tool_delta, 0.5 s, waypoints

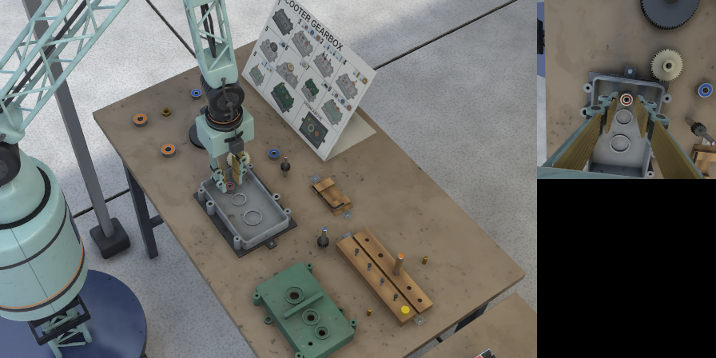R -103 1485 1126, 1 100 0, 84 0 55, 36. Camera 1547, 0 80 60, 100 0 0

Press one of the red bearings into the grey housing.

R500500500500500500478
